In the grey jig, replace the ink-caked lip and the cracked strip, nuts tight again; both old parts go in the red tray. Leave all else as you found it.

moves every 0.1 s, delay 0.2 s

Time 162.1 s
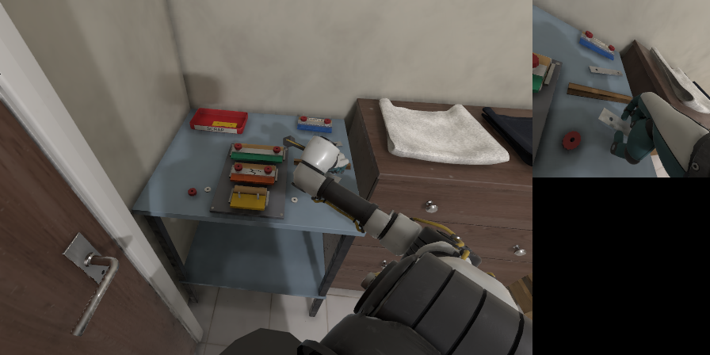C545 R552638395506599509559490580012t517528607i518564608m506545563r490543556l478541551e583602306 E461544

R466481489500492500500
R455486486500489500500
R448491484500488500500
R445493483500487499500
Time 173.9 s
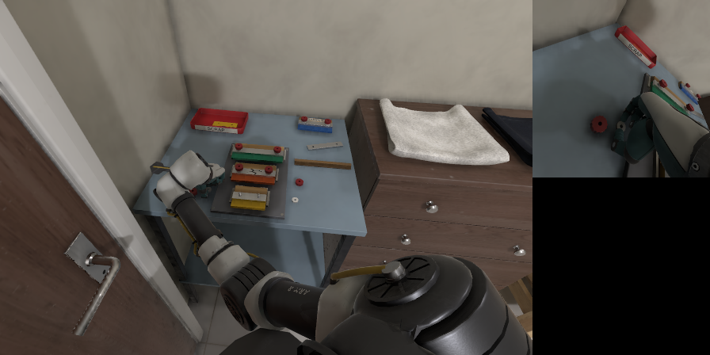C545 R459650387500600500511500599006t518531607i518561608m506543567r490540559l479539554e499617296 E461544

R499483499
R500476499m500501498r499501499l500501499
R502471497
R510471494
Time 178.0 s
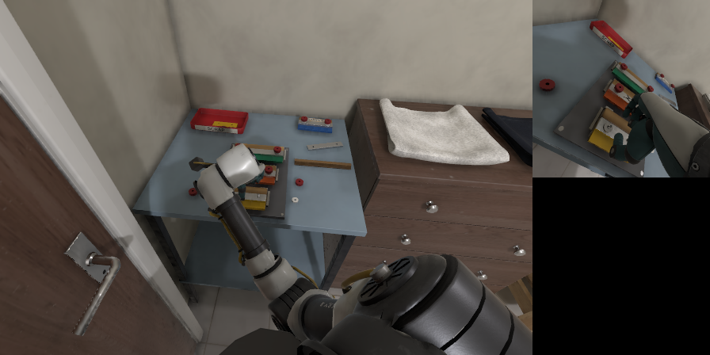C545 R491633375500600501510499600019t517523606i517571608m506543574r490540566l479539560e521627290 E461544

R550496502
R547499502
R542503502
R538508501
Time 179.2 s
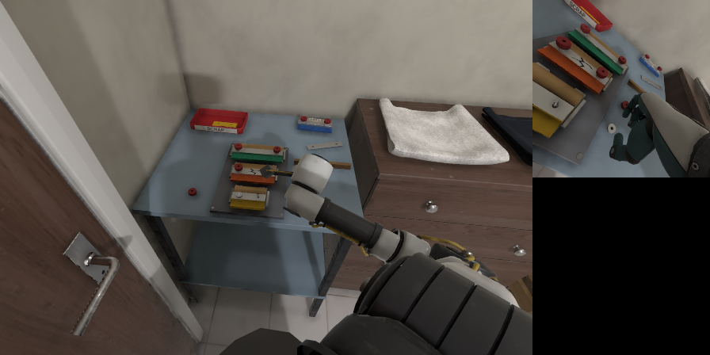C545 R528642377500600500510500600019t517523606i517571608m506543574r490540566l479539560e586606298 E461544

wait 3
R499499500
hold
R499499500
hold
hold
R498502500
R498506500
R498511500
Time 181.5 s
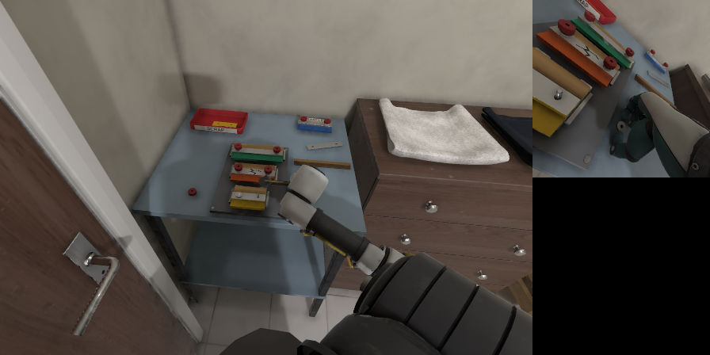C545 R527650377500600501510499600013t518527606i518567608m506543574r490540566l479539560e579614293 E461544

Rt500502500i501495500
Rt500503500i500495500
Rt500504500i500495500
Rt500501500i500499500
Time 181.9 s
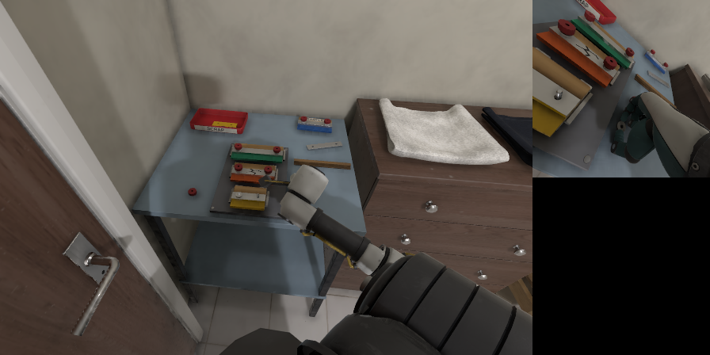C545 R527650377500600501510499600007t517530606i518561608m506543574r490540566l479539560e579614293 E461544

Rt500501498i500498498l500500499
Rt501504498i501495497m500500497r500500497l501500497
Rt501505498
Ri501494497m500500497r500500497l501501497
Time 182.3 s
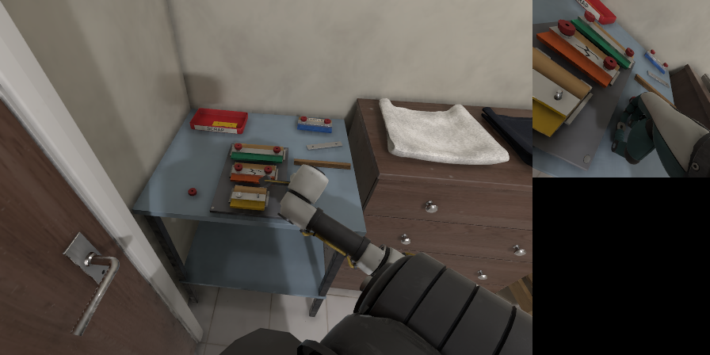C545 R527650377500600501510499600006t517530606i518560608m506543574r490540566l478539559e579614293 E461544

Rm500500497r500500497l501500497
Rm500500497l500500498
Rm500500497r500500497l500500498
hold
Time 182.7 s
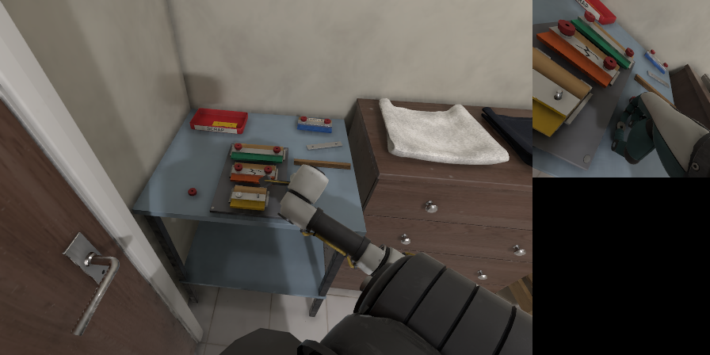C545 R527650377500600501510499600006t518531607i518560608m507543569r490540561l479539555e579614293 E461544

Rm500500497r500501497l500501498
R499498499
R499496499
R499491500i501493497m500501498r500501499l500501499
R499485500
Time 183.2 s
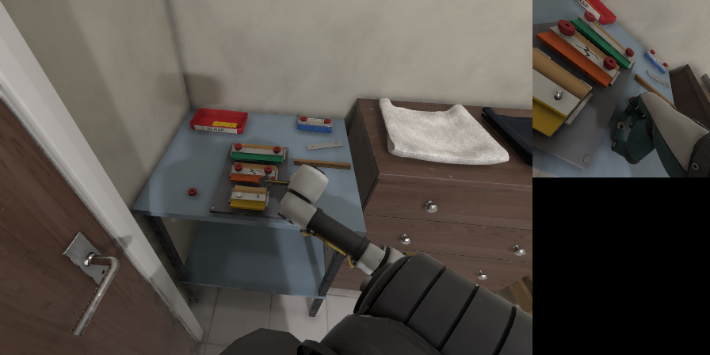C545 R527650377500600500510500600006t518531607i518560608m507543565r490540558l479540553e579614293 E461544

R499477500
R497472499t499505497m500501499r499501499l500501499
R489471498
R480475497
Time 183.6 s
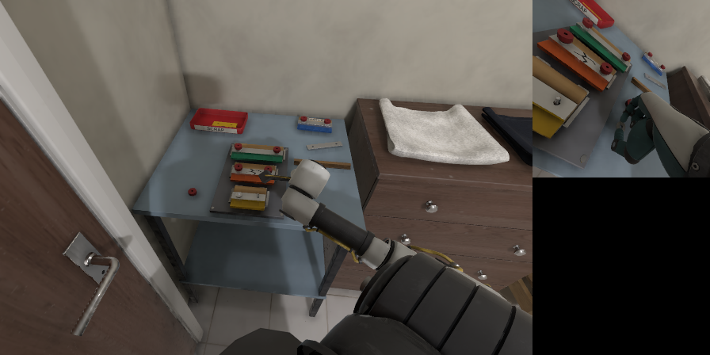C545 R527645377500600501510499600006t518531607i518560608m507544563r490541557l478541552e582610296 E461544

R471483495r500501499
R463490494
R459496493
R456499492499500499500
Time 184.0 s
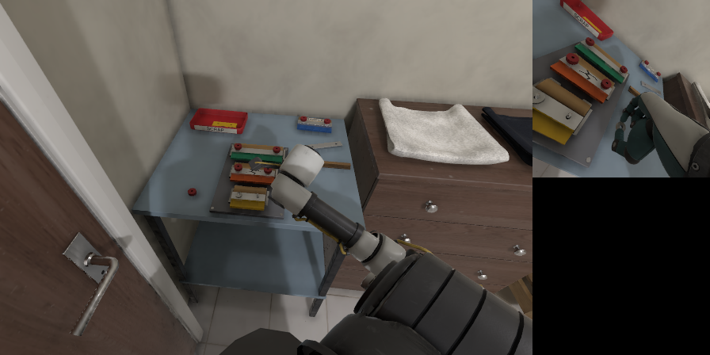C545 R520635376499600501510499600007t517531607i518560608m507545563r490542556l478542551e571616298 E461544

R462501493
R473502495
R486501497
hold
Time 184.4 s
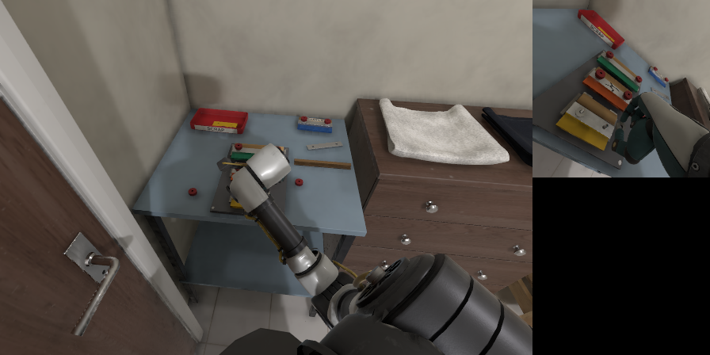C545 R503634373500600500510500600007t517531607i518560608m507545563r490543556l478542551e540627293 E461544

hold
R500499499
hold
hold
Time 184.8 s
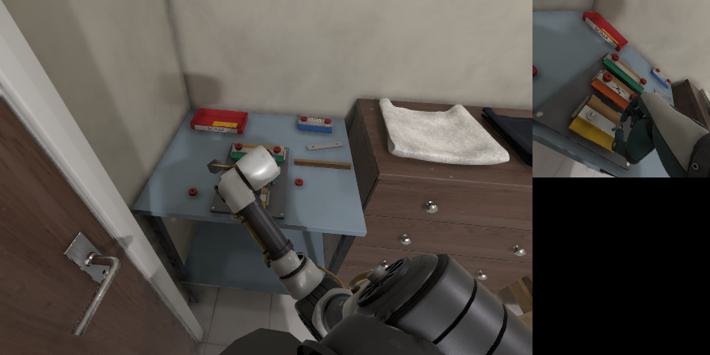C545 R500635373500600500510500600007t517531607i518560608m507545563r490543556l478542551e534628291 E461544

hold
hold
hold
R500498498
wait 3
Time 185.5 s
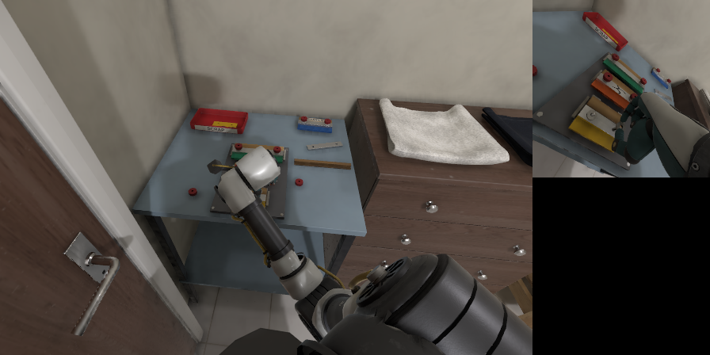C545 R500635373500600500510500600007t517531607i518560608m507545563r490543556l478542551e534628291 E461544

R500500499
R500501500
R499502500
R498504500
R499505499
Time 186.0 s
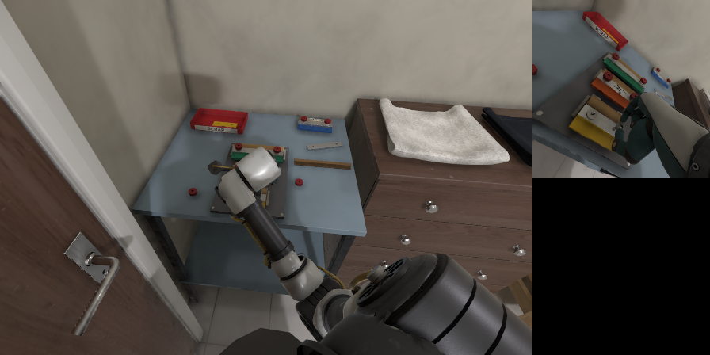C545 R500635373500600500510500600007t517531607i518560608m507545563r490543556l478542551e534628291 E461544

R500506499501501500500
R500507499
R499507499500500500500t500504497i501495498
R500505499t500501499i500498499
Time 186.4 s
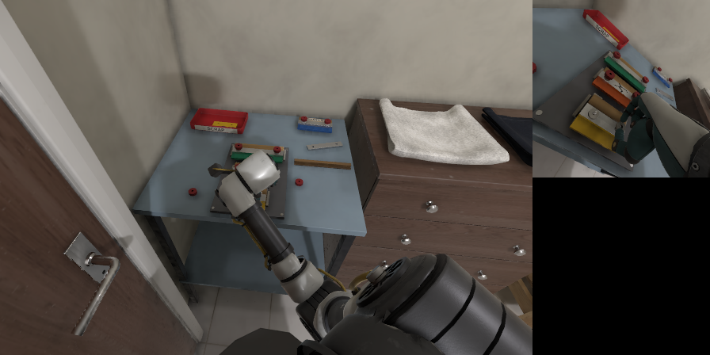C545 R500638373500600500510500599007t517531607i518560608m507545563r490543556l478542551e535629290 E461544

R500502499t500499500i500501500
Rt500496501i500503500
R499500499t499494501i499505500
R499499499t499493499i499510499m500499505r500500503l500498503
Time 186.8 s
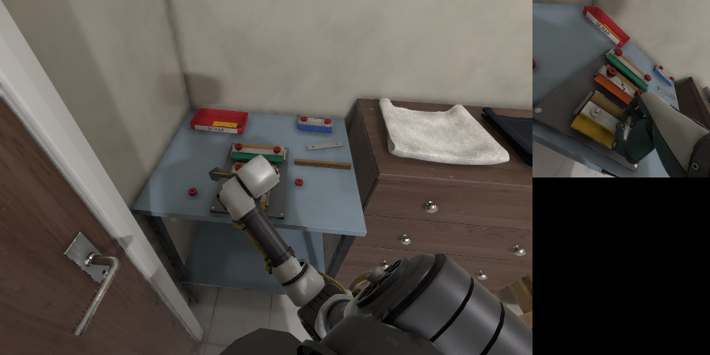C545 R500641373500600500510500599007t518531607i518560608m507545563r490543556l478542551e535629288 E461544

Rt499495499m500498507r500499503l500499503
Rt500498499m500498508r500498507l501498505
Ri500501500m500500506r500499504l501499503
hold
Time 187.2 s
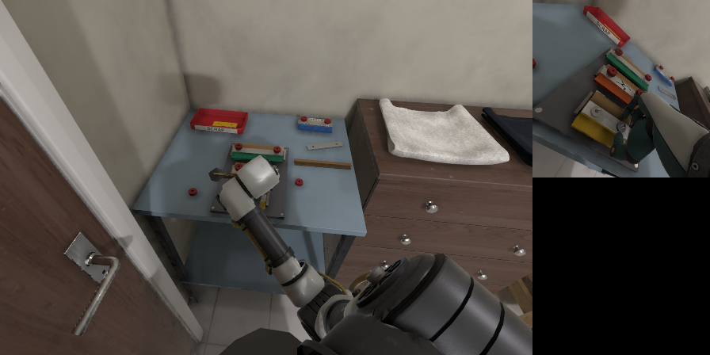C545 R499641373500600500510500599018t517523607i517570608m507544567r490542558l478541553e535629288 E461544

R500495499m500501502r500500502l500500502
R500491499
R499486499m500500501r500500502
R499482499r500500502l500500502
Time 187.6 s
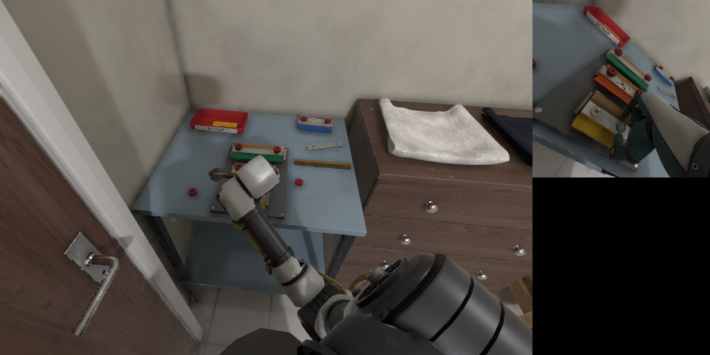C545 R500641373500600500510500599019t517523607i517571608m507544573r490541562l478540556e535629288 E461544

R500485499
R500489499r500500502l501500501
hold
hold
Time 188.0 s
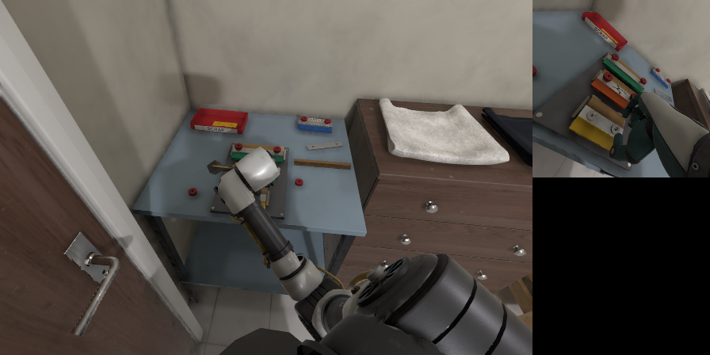C545 R500635373500600500510500599019t517523606i517571608m507544574r490541565l478540559e534628291 E461544

hold
R499498498
hold
hold
hold
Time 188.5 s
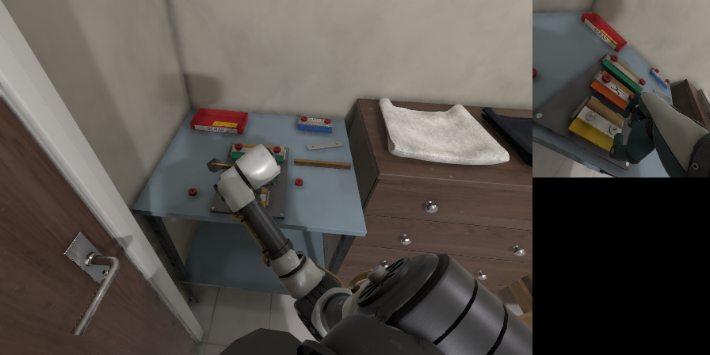C545 R500634373500600500510500599019t517523606i517571608m507544574r490541566l479540559e533628292 E461544

Rt500500501i500501502m500500501
Rt501495509i500508511m499501512
Rt501483516i501521517m498511533
Rt500471515i504527513m499541546
Rt500473507i505523504m501555535
Rt498482500i506512499m502547515
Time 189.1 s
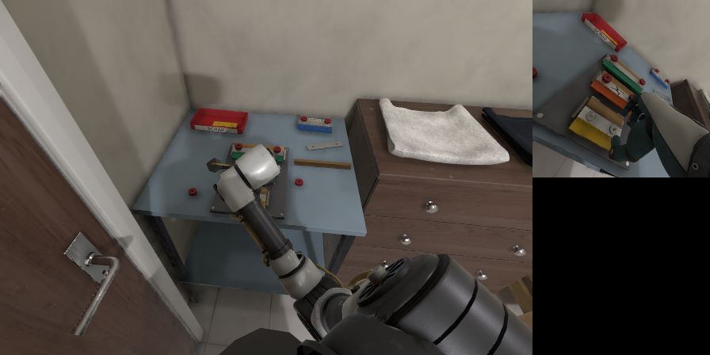C545 R499634373500600500510500599032t518516616i517582620m506545590r490541566l479540559e533628292 E461544

Rt498492498i504505499m501526502
Rt498497499i502502500
Rm500504500
hold
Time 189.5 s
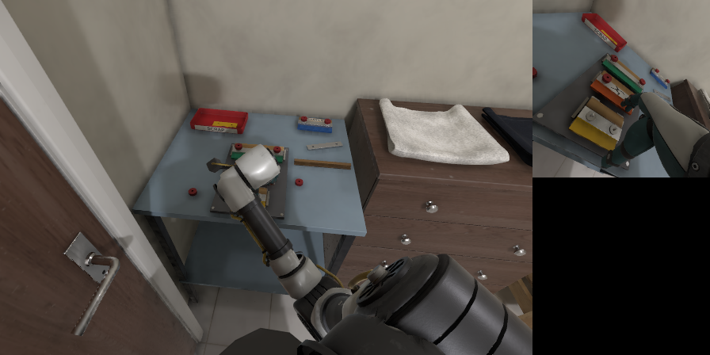C545 R499634373500600500510500599096t516489623i523605624m506603625r490541566l479540559e533628292 E461544

R499497500
R496495500500499500500
R489492501500496500500t500516502i500490501m500489500
R479490503500493500500t500517502i500488501m500488500
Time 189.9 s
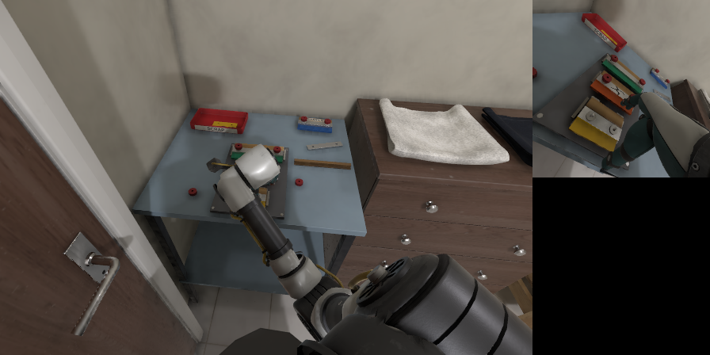C545 R499633373500600500510500599096t515488623i524606624m506606625r490541566l479540559e533628292 E461544

R468490505500489500500t500514501i500488500m500489500
R458491507501486500500t500510500i500489500m500488500
R452493508501484500500t500511500i500488500m500488500
R450495508500483500500t500512500i500488500m500488500
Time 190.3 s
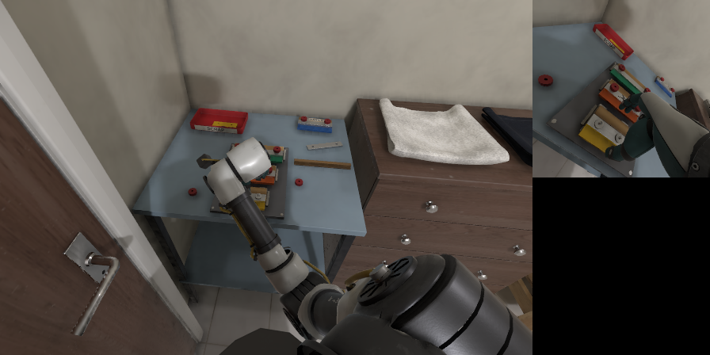C545 R491630375500600500500500600075t515504625i524593625m506595625r490541566l479540559e524627293 E461544

R451497508500483501500t500510500i500489500m500488500
R452500508500484501500t500500499i500499500m500499500
R453503508501484500500t500505499i500497500m500497499r500500498l500500499
R456506507501485500500t500499500i500499500m500499500r500499500l500499500
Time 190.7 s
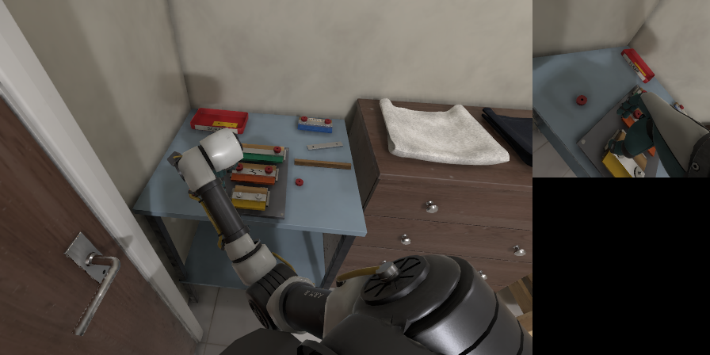C545 R470629379500600500475500597047t515517625i524578626m506579626r490541566l479540559e509622296 E461544

R464510505500488501500t500504500i500496500m500496500r500500499
R476514503500492501500t500502500i500496500m500497500r500500501
R487514501501495501500i500498500m500499500
R495511499t500507499i500496499m500497499r500500499l500501499
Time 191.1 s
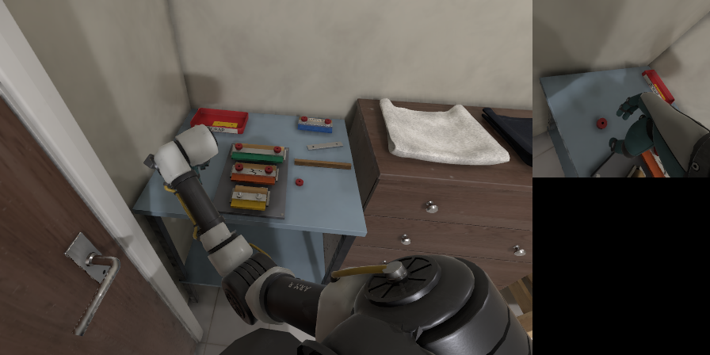C545 R452632382501600500455501589043t515519624i524576626m506577625r490540566l479539559e499616298 E461544

R499507499t500501500i500499500m500499500r499500500l500501500
Rt500504500i500497500m500497500r500500499l500500499
R501499499t500497500i500501500m500499500r500500501l500500501
Rt500497500
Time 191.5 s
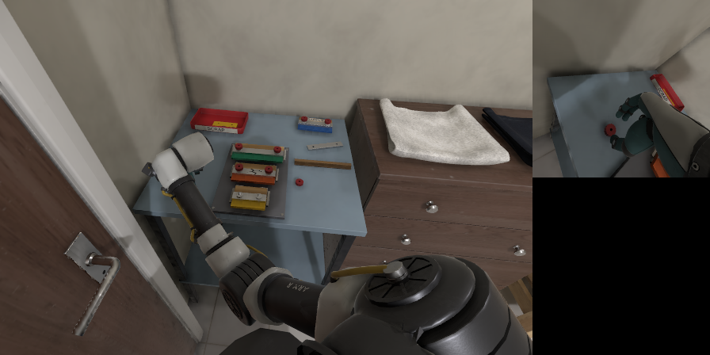C545 R448638383500600500451500587034t515524624i524571625m506574625r490540565l478539559e498616297 E461544

Ri500502500
Rl501500500
hold
hold
R499501499
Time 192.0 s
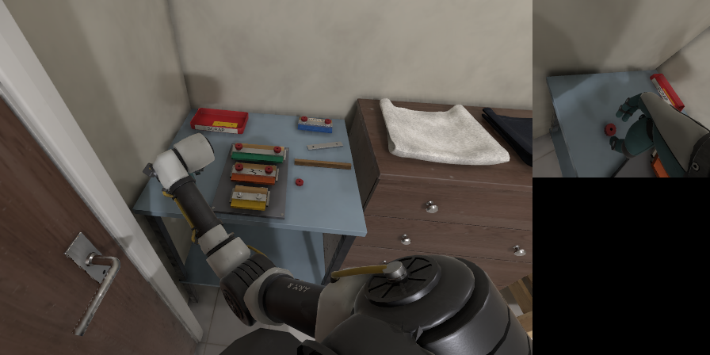C545 R448638383500600500451500587037t515521624i524573625m506573625r490540566l479539559e499616297 E461544

R499505499
R499510498
R499512498
R499512498
R499509499500500500500t500505500i500494500m500495500
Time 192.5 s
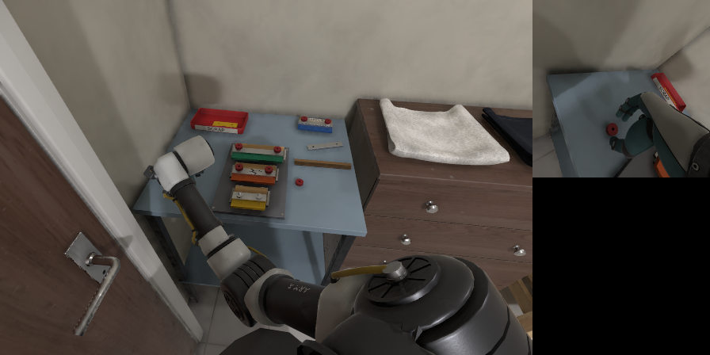C545 R448641383500600500451500587037t515521624i524573625m506573625r490540566l479539559e499616297 E461544

R500506499t500511500i500488500m500489500
R500503499t500511500i500489500m500489500
Rt500502500i500499500m500499500
Rt501508498i499497499m500498499r500500498l500500499
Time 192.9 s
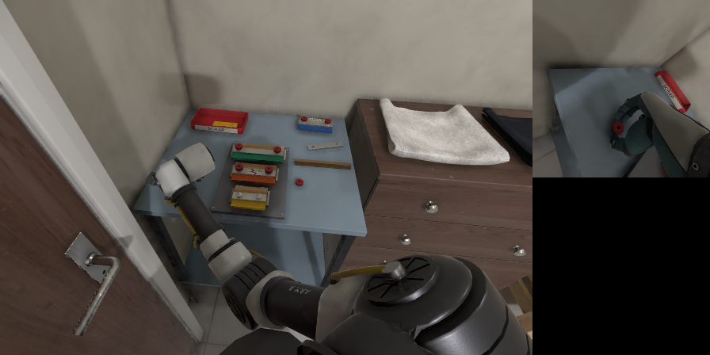C545 R448645383500600500451500587027t515526624i524567625m506567625r490540566l479539559e500617296 E461544

Rt502516495i499494497m500495497r500500497l500500497
Rt502518494i499491497m500492497r500500497
Rt501516495r500500497l501500497
Rt501517495i498490497m500491497r500500497
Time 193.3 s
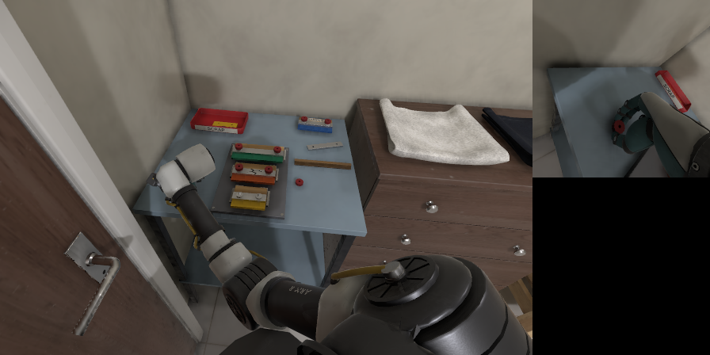C545 R448646383500600500451500587019t515530624i524564625m506564625r490540564l479539558e500617296 E461544

Rr500500497l501501498
R500496499r500500497l500500498
R500493499
R500487499r500501497l500500498
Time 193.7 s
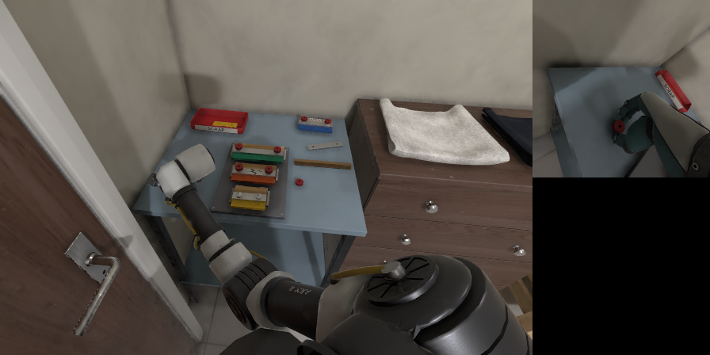C545 R448646383500600500451500587018t515531624i524563625m506564625r490540561l479540555e500617296 E461544

R500481499
R500475498
R501471498500498500500r500501499l500501499
R505471497500493500500
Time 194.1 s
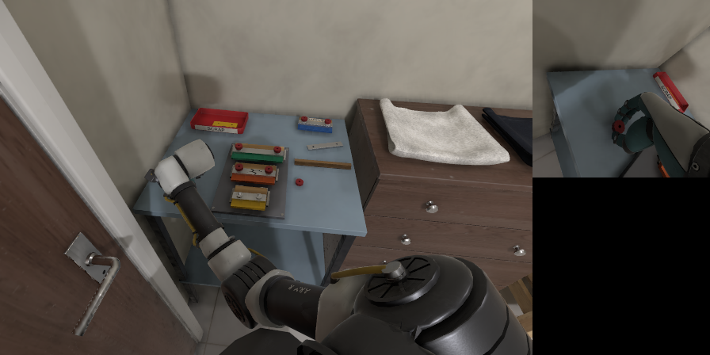C545 R448641383500600500451500587018t515531624i524563625m506564625r490541558l479540552e499617297 E461544

R512475496500486500500
R520483495500476500500r499501499l500501499
R527489493500467500500
R532492492500461500500
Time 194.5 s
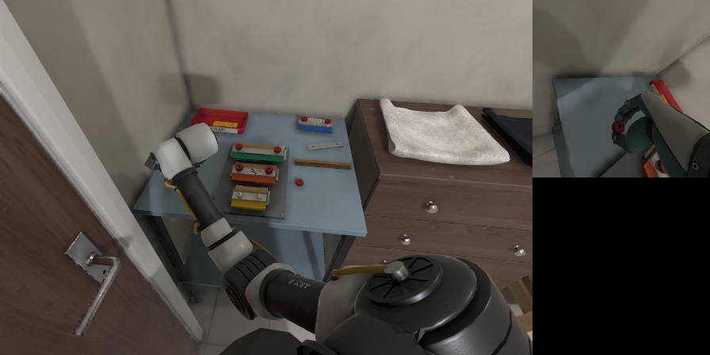C545 R451630382500600500442500582018t515531624i524563625m506564625r490542557l478541552e501615300 E461544

R533494491499459500500
R533497491499458500500
R533498491499458500500
R533500490499458500500
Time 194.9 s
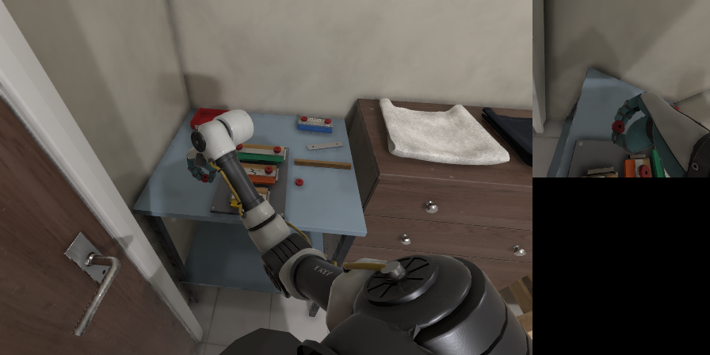C545 R463627379500600500408500540018t515531624i524563625m506564625r490542556l478542551e520616311 E461544

R532502491499459500500
R530503492499462501500
R526503493499467501500
R519503495500477500500
